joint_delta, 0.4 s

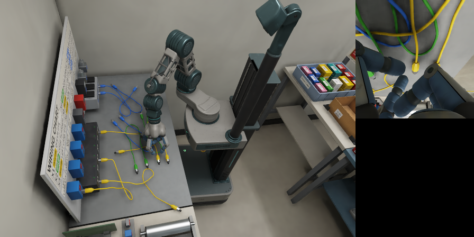R joints 51 -93 15 131 -20 19 -93, 347 186 868, -6 39 -92, -80 53 28, 43, tips 0 -31 128, -24 0 98, 0 31 157, -31 0 157. Torso joints 570. Base. Camera 414 835 1916, -15 -62 -77, -99 12 10

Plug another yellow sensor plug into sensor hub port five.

R493462556496540446544499t500500500i500500500m500500500r500500500 B500500500
